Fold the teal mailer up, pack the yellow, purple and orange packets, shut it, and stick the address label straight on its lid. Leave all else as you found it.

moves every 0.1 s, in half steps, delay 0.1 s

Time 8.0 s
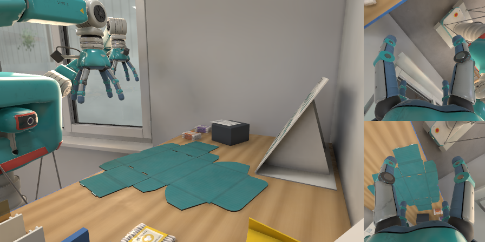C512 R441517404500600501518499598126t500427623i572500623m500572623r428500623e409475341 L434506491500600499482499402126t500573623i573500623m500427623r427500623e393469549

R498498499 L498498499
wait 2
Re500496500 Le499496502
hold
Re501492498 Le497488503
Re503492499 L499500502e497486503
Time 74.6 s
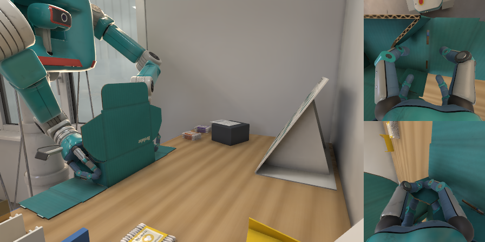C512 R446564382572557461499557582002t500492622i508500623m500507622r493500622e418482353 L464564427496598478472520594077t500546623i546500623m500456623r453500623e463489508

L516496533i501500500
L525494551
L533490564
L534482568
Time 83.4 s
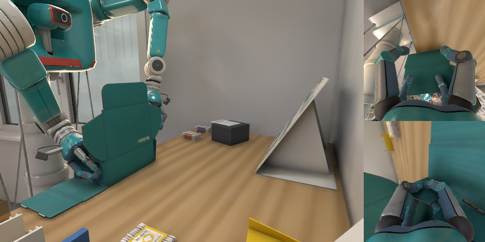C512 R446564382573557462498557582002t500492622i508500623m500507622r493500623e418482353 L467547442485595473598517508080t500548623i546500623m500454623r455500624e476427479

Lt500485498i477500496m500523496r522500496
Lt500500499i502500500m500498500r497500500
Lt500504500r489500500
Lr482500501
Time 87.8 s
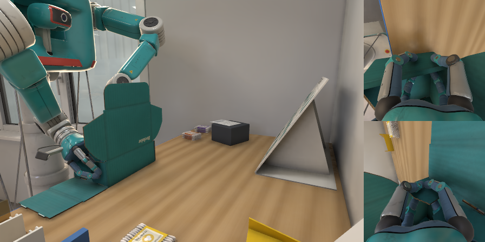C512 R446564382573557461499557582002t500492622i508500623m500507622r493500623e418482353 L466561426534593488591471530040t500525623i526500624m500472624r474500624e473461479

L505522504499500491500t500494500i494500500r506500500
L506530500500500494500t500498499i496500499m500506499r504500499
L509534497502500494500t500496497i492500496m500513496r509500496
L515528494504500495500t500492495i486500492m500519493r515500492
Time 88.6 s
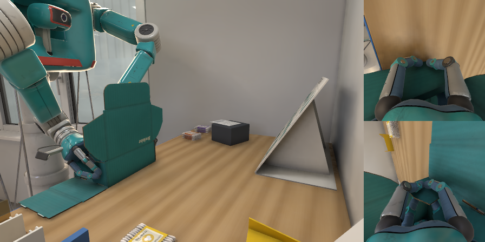C512 R446564382572557461499557582002t500492622i508500623m500507622r493500623e418482353 L469569425541591490588464530015t500514620i514500619m500486618r487500619e469468476

L503504497513496492500t500495497i489501494m500505498r508501496
L503504497511496493500i489501494
L505504497506498496500i489501494r507501497
Lt500494497i489501494r507501497
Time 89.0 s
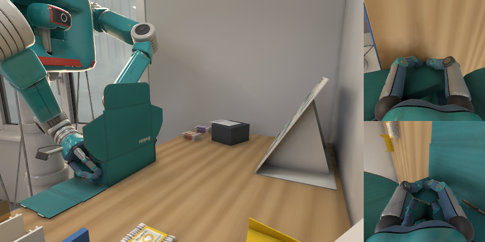C512 R446564382572557461499557582002t500492622i508500623m500507622r493500623e418482353 L469570425544590498586458529015t500515620i514500620m500486618r487500619e466469472

Li489501494m501504499r507501497
Li489502494m501504499r507502497
Li489502494m501504499r507502497
Li489502494m501504499r507502497
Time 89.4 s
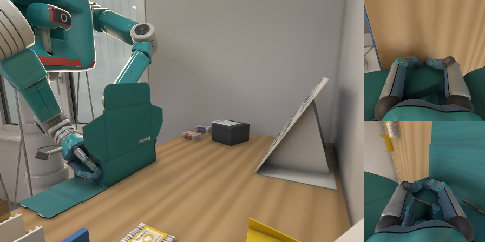C512 R446564382572557461499557582002t500492622i508500623m500507622r493500623e418482353 L469570425545589498586458529015t500515620i514500620m500486618r487500619e466469471

Li489502494m501504499r507502497
Li489502494m501504499r507502497
Rt500509494i485500491m500486491r514500491 Li489503494m501504500r507503498
Rt500502499i497500499m500497499r503500499 L503504499501500498500i488503494m501504500r507503498
R497510497495500496500t500499500i501500500m500501500r499500500 L501506498i488503493m502504499r507503497
R497506495499500504500t500498500i503500500m500502500r498500500 L500506500499500497500t500493496i488503493m502503499r507503497
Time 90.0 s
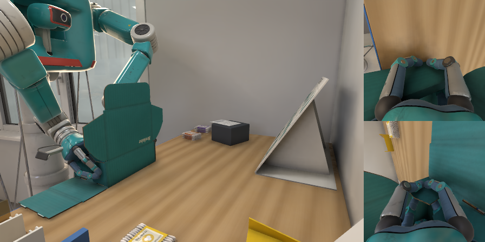C512 R446564382572557461499557582004t500491623i508500623m500508623r492500623e418482353 L469570425545589498586457529015t500515620i514500620m500486619r487500619e466469471

R500500494504500514500t500500499i500500499m500500499r500500499 L498506499i489503494m502503500r506503497
R503492492512500527500t500499499i501500499m500501499r499500499 Li489503494m502503500r506503497
R504486493518500535500t500494500i507500500m500507500r493500500 L498506499501498498500i489503494m502503500r506504497
R499486497518500534500t500484500i516500499m500517499r483500499 Li488504493m502502500r506504497
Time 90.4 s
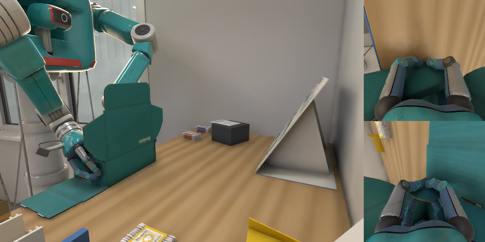C512 R446564381562571466490550586008t500489622i511500623m500510623r490500623e420478348 L469570425546589497585457529015t500515620i514500620m500486618r487500619e466469471

R493492502515500530500t500492500i509500500m500508500r491500500 Li489504494m502502500r506504497
R489494503514500528500t500489500i511500500m500512500r488500500 Lt500492496i489504494m502502501r506504497
R486496504516500528500t500495501m500506501r494500501 Li489504494m502502501r506504497
R485496506516500528500t500492501i508500501m500509501r491500501e506468483 Li488504494m502501501r506504498
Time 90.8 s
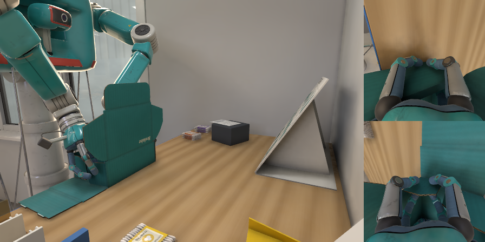C512 R444563382545586476480536591035t500475623i523500623m500523622r477500623e421469341 L469570425546589497585457529015t500515620i514500620m500486618r487500619e466469471

R487496506516500528500i507500500m500507500 Li488504493m502501500r506504497
R492496504516500527500t500494500i507500500m500507500r493500500 Li488504493m502501501r506505497
R498494506518500523500t500495500i505500500m500506500r495500500 Lt500492495i488504493m502501501r506505497
R503492509518498515500t500495500i506500500m500506500r494500500 Li488505493m502501501r506505497
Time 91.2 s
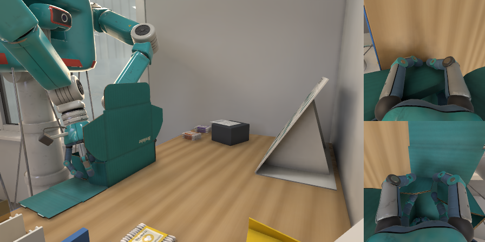C512 R442563384526596487474520594050t500468623i532500623m500531623r469500623e422463338 L469570425546589497585457529015t500515620i514500620m500486618r487500619e466469471

R504492512520498509500t500495500i506500500m500506500r494500500 Li488505493m503500501r506505497
R505492516521498507500t500495500i506500500m500505500r494500500 Li488505493m503500501r506505497
R506490519521498507500t500495500i505500500m500505500r494500500 Lt500491495i488505493m503500501r506505497
R509492524521498507500t500495500i505500500m500505500r495500500 Li488505493m503500502r506505498
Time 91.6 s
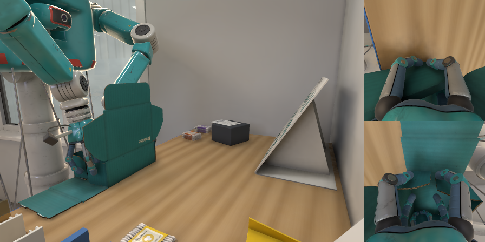C512 R442561387519598502472504596063t500462623i538500623m500538623r462500623e421460334 L469570425546589497585457529015t500515620i514500620m500486618r487500619e466469471

R512494527517498506500t500495500i506500500m500506500r494500500 Li488505493m503499502r506505498
R518496535t500495500m500505500 Li488505493m503499502r506505498
R522496541t500495500i504500500m500504500r496500500 Li488505493m503499502r506506497
R525498540i503500500m500503500 Li488505493m503499502r505506497
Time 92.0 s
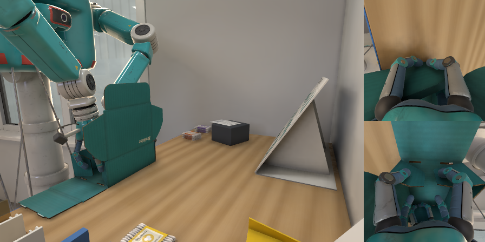C512 R445560394516598511471494595076t500455623i544500623m500543623r456500623e421459335 L469570425546589497585457529015t500515620i514500620m500486618r487500619e466469471

R523498533 Li488505493m503498503r505506498
R516498520t500500499i501500500 Li488505493m503498503r505506498
R509498511 Li488506493m503498503r505506498
Li488506493m503498503r505506498
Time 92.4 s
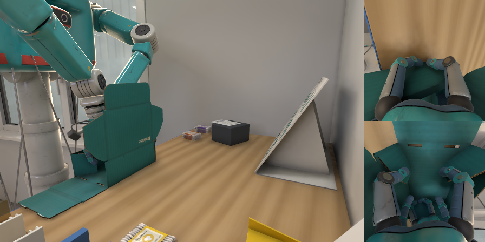C512 R449560400516598511471494595079t500453623i546500623m500545623r455500623e424461341 L469570425546589497585457529015t500515620i514500620m500486618r487500619e466469471

R499498497 L498506499t500490495i486506492m503500501r506506498
R495498490 Li486506491m503500500r506506497
R487496481 Li486506491m503499500r506506497
R475490468t500500501 Lt501490494i487506492m503500501r506506497
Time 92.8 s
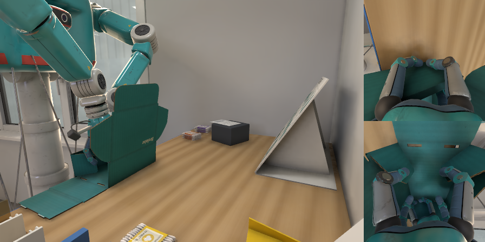C512 R449560399516598511471494595079t500454622i546500623m500546623r455500623e424460341 L469570425546589498585457529015t500514620i513500619m500486619r487500619e466469471

R467482459r499500500 Li488506493m503500501r506506498
R462468456 Li488506493m503499501r506506498
R460454457t500498500i502500500m500503500r497500500e480458453 Li488506493m503499501r506506498
R456444460r497500500 Lt501491494i488506493m503499501r506507498
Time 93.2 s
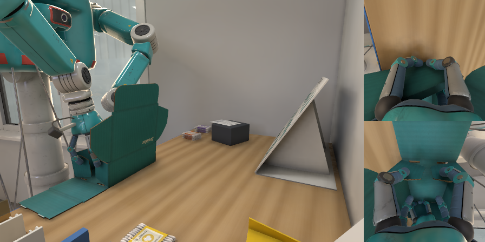C512 R442555390516598511471494595079t500453623i546500623m500546623r454500623e420457332 L469570425546589498585457529015t500514620i513500619m500485619r487500619e466469471

R460442468t500497500i503500500m500504500r496500500 Li487506493m503499501r506507498
R469450479 Li487506493m503499501r506507498
R481466487 Li487506492m503499501r506507497
R493482496 Li487506492m503499501r506507497
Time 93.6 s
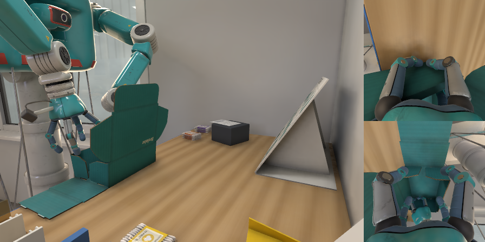C512 R434544384516598511470494595085t500451623i549500623m500549623r451500623e416447323 L469570425546589498585456529015t500514619i513500619m500485619r487500619e466469471

Li487506492m503499501r506507498
Li488506493m503499501r506507498
Li488506493m503499501r506507498
Li487506493m503499501r506507498
Li487506492m504499501r506507498
R500500500 Li487506493m504499501r506506498
Li487506493m504499501r506506498
R498500499 Li487506493m504499501r506506498
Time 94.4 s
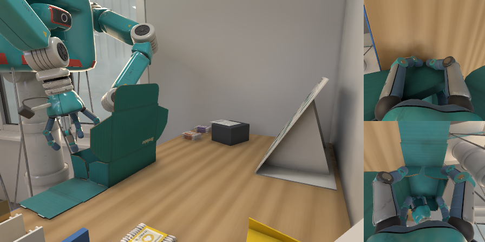C512 R434543384516598511470494595086t500450623i549500623m500550623r450500623e415446322 L469570425546589498585457529015t500514619i513500619m500485619r487500619e466469471

Li487506492m504499501r505506498
Li487506492m504499501r505506498
Li487506492m504499501r505506498
L498500499500502500500i488506493m504499501r505506498
L498492499500504500500t501490494i488506493m504499501r505506498
L496490501501504498500i486506492m504500501r505506498
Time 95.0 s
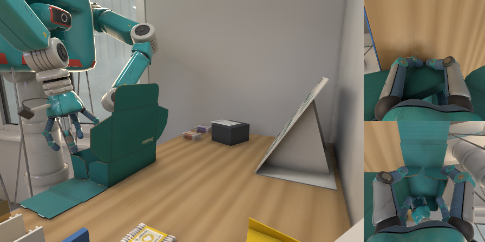C512 R434544384516598511470494595086t500450623i549500623m500550623r450500623e415446322 L469570425546589498585457529015t500514619i513500619m500485619r487500619e466469471

L496490501t501494497i491505496m503497502r502505500
L493494502499502497500i492504496m503498501r502505500
L492496504498504499500i490504494m503500500r504505498
L494498504500504500500t501492496i489504494m503503499r507505497
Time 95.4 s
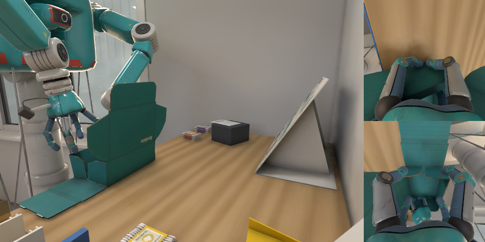C512 R434543384516598511470494595086t500450623i549500623m500550623r450500623e415446322 L469568425546589497586456527016t500514619i513500619m500484620r486500620e466468471

L495498503t501492495i488505493m503505498r507505496
L496500501i489504493m503505498r507505496
L497506501i489505493m503505498r507505496
L498508499i489505493m503505498r507505496
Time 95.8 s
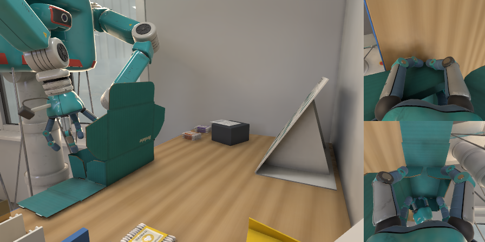C512 R434543384516598511470494595086t500450623i549500623m500550623r450500623e415446322 L468569426546589496586457526016t500513619i512500619m500484620r486500620e467468472

L497508501i489505494m503505498r507505497
L497508501i489505494m503505498r507505497
L499508502i489505494m503505499r507505497
Li489505494m503505499r507505497
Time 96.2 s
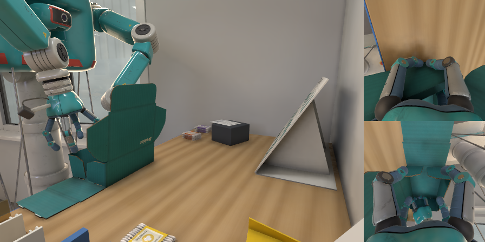C512 R434543384516598511470494595086t500450623i549500623m500550623r450500623e415446322 L468570425545589496587457526016t500514619i512500619m500484620r486500620e466469472

Li489505494m503504499r507505497
Rt500498500i503500500m500502500r498500500 Li489505493m503504498r507505496
R487494489501508498500t500496500i504500500m500504500r496500500 Li489505494m503504498r507505496
R470492475503516497500t500498500i502500500m500502500r498500500 Li490505494m503505499r507505497
R448490455504528493500t500491500i509500500m500509500r491500500 Li490505494m503505499r507505497
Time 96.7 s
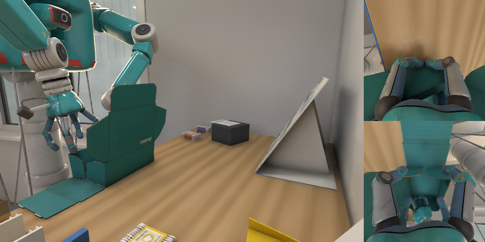C512 R433543383517598511473494596089t500449623i551500623m500551623r449500623e414446321 L468570425545589496587458526016t500514619i512500619m500484619r486500620e466468472

R427488440505540491500t500495500i502500500m500502500r498500500 Li490505494m503505499r507505497
R421490446506546489500t500491500i509500500m500509500r491500500 Li490505494m503505499r507505497
R426494463506548489500t500493500i504500500m500504500r497500500 Li490505494m503505498r507505496
R436506485500542487500t500493500i509500500m500509500r491500500 Li490505494m503504498r507505496
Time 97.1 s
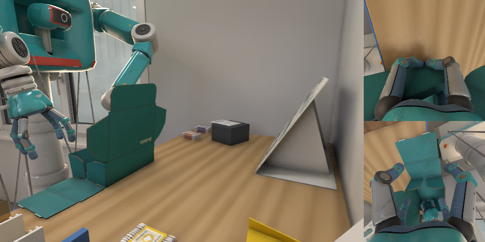C512 R419541372525596509498491600102t500441624i557500623m500557623r443500624e396450308 L468570425545589496587457526016t500514619i512500619m500484620r486500620e466469472

R445520507494532485500t500490500i513500500m500513500r487500500 Li490505494m503504498r507505496
R451544526491526484500t500492500 Li490505494m503505499r507505497
R454568537490522486500t500494499e487622546 Li490505494m503505499r507505497
R459588541488522485500e485626563 Li490505494m503505499r507505497
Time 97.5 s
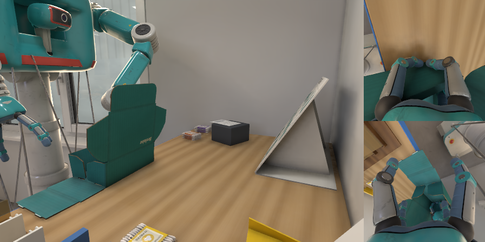C512 R407546372536593498523492597126t500429624i571500623m500571623r429500624e385467307 L468570425545589496587458526016t500514619i512500619m500484619r486500619e466469472

R465598541488522485500t500499500e474622571 Li490505494m503505498r507505496
R470600534489520484500e465608573 Li490505494m503505498r507505496
R475596525489518484500e464590570 Li490505494m503504498r507505496
R479592518487514483500e465574568 Li490505495m503505499r507505497
